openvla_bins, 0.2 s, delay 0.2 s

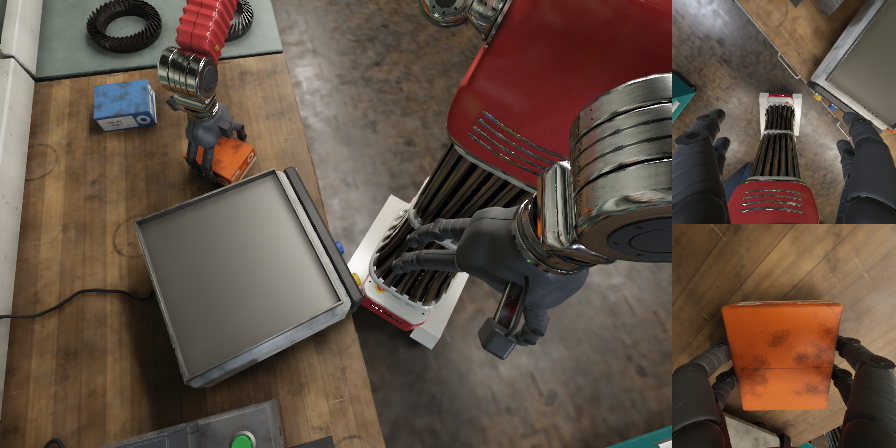R -259 -153 810, -7 40 91, 45 -80 39, 94, tips 18 -55 147, 18 54 147, -18 54 147, -18 -55 147. L 144 69 397, -7 40 91, -85 -50 15, 126, tips 18 74 147, 18 -74 147, -18 -74 147, -18 74 147. Camera 729, 7 -40 -91

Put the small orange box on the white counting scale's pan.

129 124 120 128 128 128 158 128 128 128 128 128 128 128 128 128 128 128 128 128 128 128 128 128 128 255 128 128 128 128 128 128 128 128 128 128 128 128
